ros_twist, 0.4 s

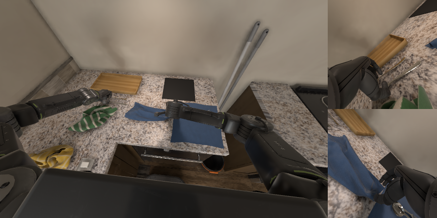R 501 18 981, 3 0 -100, 99 12 3, 32, tips 12 17 105, 18 62 105, 3 62 105, -10 62 102, -23 64 92. L 577 425 966, 14 0 -99, -99 3 -14, 11, tips 14 -23 90, 15 -56 91, 5 -37 62, -8 -33 55, -18 -33 50. Base. Head 6 54. Camera 128 10 1540, 58 6 -81, 10 -100 0

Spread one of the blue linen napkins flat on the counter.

right_twist: {linear: {x: -0.007, y: -0.107, z: 0.029}, angular: {x: 0.02, y: -0.14, z: -0.04}}
right_gripper: {position: 0.035}
right_thumb: {thumb_x: 0.000, thumb_y: 0.000, thumb_z: 0.000}
right_index: {index_x: 0.000, index_y: 0.004, index_z: 0.000}
right_middle: {middle_x: 0.000, middle_y: 0.006, middle_z: 0.000}
right_ring: {ring_x: 0.000, ring_y: 0.006, ring_z: 0.000}
right_little: {little_x: 0.000, little_y: 0.000, little_z: 0.000}
left_twist: {linear: {x: -0.120, y: -0.060, z: 0.057}, angular: {x: 0.00, y: 0.07, z: -0.12}}
left_gripper: {position: 0.015}
left_thumb: {thumb_x: 0.000, thumb_y: 0.003, thumb_z: 0.000}
left_index: {index_x: 0.000, index_y: -0.005, index_z: 0.000}
left_middle: {middle_x: 0.000, middle_y: 0.000, middle_z: 0.000}
left_ring: {ring_x: 0.000, ring_y: 0.000, ring_z: 0.000}
left_little: {little_x: 0.000, little_y: 0.000, little_z: 0.000}
cmd_vel: {linear: {x: 0.000, y: 0.000}, angular: {z: 0.000}}
head: {pan: 0.00, tilt: 0.00}
